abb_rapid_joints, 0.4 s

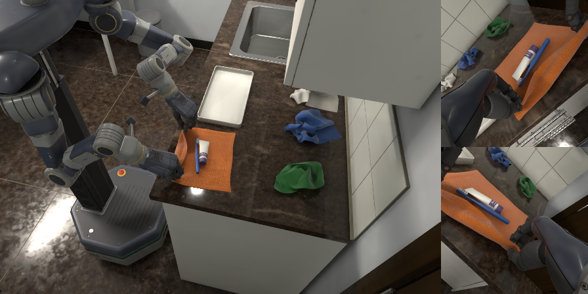R joints 54 3 -51 130 14 -88 -11, 414 -174 948, 13 3 -99, 96 25 13, 1, tips 16 42 122, 23 58 125, 6 58 124, -10 43 56, -22 41 51. L joints 28 52 -86 120 22 -98 65, 398 29 948, 0 0 -100, -99 17 0, 0, tips 14 -39 126, 21 -51 126, 4 -50 126, -13 -47 122, -28 -49 109. Torso joints 604. Base. Camera 658 -655 1761, -11 61 -79, 97 23 3
T_ROB_R: MoveAbsJ [54.1,3.2,-51.5,130.0,13.7,-88.2,-11.3], vmax, fine, tool0;
T_ROB_R: g_MoveTo 0.9;
T_ROB_R: Set_thumb [16.2,42.2,121.9];
T_ROB_R: Set_index [23.1,58.5,124.9];
T_ROB_R: Set_middle [6.1,57.8,124.2];
T_ROB_R: Set_ring [-10.4,42.8,55.9];
T_ROB_R: Set_little [-21.8,41.4,51.0];
T_ROB_L: MoveAbsJ [28.4,51.9,-86.1,120.5,21.5,-97.9,65.5], vmax, fine, tool0;
T_ROB_L: g_MoveTo 0.0;
T_ROB_L: Set_thumb [14.5,-39.2,125.6];
T_ROB_L: Set_index [21.0,-51.4,125.9];
T_ROB_L: Set_middle [4.2,-50.1,126.0];
T_ROB_L: Set_ring [-12.7,-47.0,121.8];
T_ROB_L: Set_little [-28.0,-48.8,108.8];
Set_torso [603.8];
Set_base [0.0,0.0,0.0];

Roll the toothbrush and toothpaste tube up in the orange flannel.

T_ROB_R: MoveAbsJ [55.3,0.4,-50.3,131.6,14.1,-88.5,-14.2], vmax, fine, tool0;
T_ROB_R: g_MoveTo 0.0;
T_ROB_R: Set_thumb [16.3,52.0,118.0];
T_ROB_R: Set_index [21.9,50.8,122.0];
T_ROB_R: Set_middle [5.7,53.5,121.7];
T_ROB_R: Set_ring [-10.5,42.5,55.9];
T_ROB_R: Set_little [-21.1,40.6,51.7];
T_ROB_L: MoveAbsJ [27.4,51.1,-86.8,122.8,20.4,-100.5,67.2], vmax, fine, tool0;
T_ROB_L: Set_thumb [16.9,-62.1,117.0];
T_ROB_L: Set_index [19.3,-38.0,121.2];
T_ROB_L: Set_middle [4.6,-44.3,123.1];
T_ROB_L: Set_little [-27.9,-48.7,108.8];
Set_base [-0.1,0.0,0.0];
